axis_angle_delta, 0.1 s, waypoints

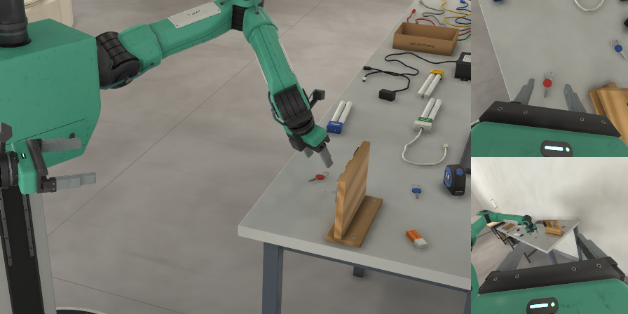R 459 -97 1153, 35 93 -7, 93 -35 -13, 110. L 460 599 915, 4 51 -86, 100 -9 -1, 62. Base. Camera 1593 -782 1825, -64 62 -46, 69 72 1

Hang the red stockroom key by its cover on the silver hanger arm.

right position: 0.1 0.0 0.0; rotation: 0.73 -0.69 -0.05 0.1
left position: -0.1 0.4 -0.9; rotation: 0.31 0.59 -0.75 0.3; gripper: 3.4
base: 0.0 0.0 0.0
